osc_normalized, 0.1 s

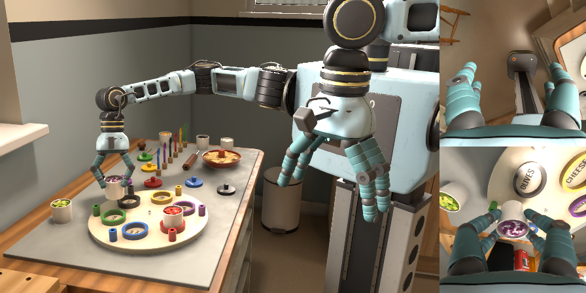R 396 -503 121, 16 22 -96, -83 56 -1, 33, tips 19 -24 131, 19 25 131, -19 26 131, -19 -26 131. L 411 139 334, 0 0 -100, 0 -100 0, 112, tips 19 66 131, 19 -66 131, -19 -66 131, -19 66 131. Base. Camera 857 385 561, -65 -68 -33, -73 69 2

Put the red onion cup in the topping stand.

[-0.116, 0.097, -0.008, -0.002, -0.001, 0.119, 0.66, 0.000, 0.000, 0.000, 0.000, 0.000, 0.000, 0.000, 0.000, 0.000, 0.000, 0.000, 0.000, 0.000, 0.000, 0.000, 0.000, 0.000, 0.000, -1.00, 0.000, 0.000, 0.000, 0.000, 0.000, 0.000, 0.000, 0.000, 0.000, 0.000, 0.000, 0.000, 0.000, 0.000, 0.000]
